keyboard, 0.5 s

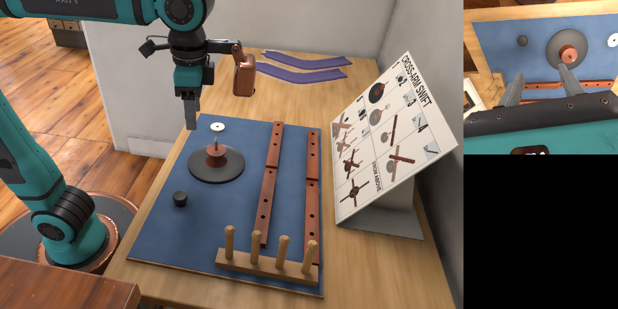R -73 381 583, 0 100 0, 2 0 100, 60. Camera 609, 1 64 77, 100 -2 0

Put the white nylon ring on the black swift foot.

> d17 f62 w100 q10
